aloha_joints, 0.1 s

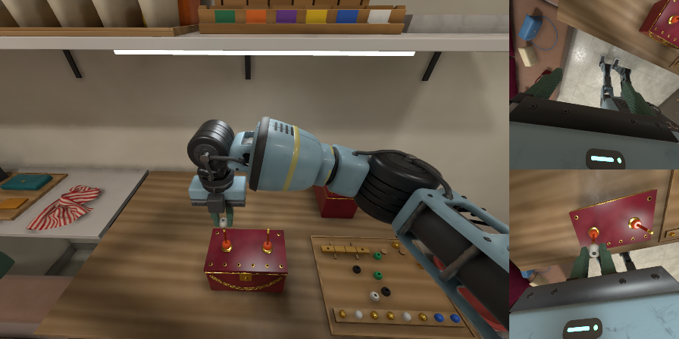R joints 102 7 -81 84 -96 98 -95, 469 26 1020, 0 0 -100, -15 -99 0, 20. L joints 133 69 -75 130 -56 112 -111, 289 301 1205, 0 0 -100, 0 -100 0, 110. Torso joints 474. Base. Head -7 37. Camera 153 -10 1409, 79 -10 -60, -12 -99 0
[2.313, 1.206, -1.314, 2.273, -0.984, 1.952, -1.939, 1.00, 1.778, 0.123, -1.407, 1.474, -1.676, 1.713, -1.655, 0.19, 0.474, 0.000, 0.000, 0.000, -0.121, 0.650]

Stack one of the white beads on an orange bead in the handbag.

[2.313, 1.207, -1.314, 2.273, -0.984, 1.951, -1.939, 1.00, 1.771, 0.121, -1.411, 1.472, -1.684, 1.704, -1.656, 0.00, 0.474, 0.000, 0.000, 0.000, -0.122, 0.650]
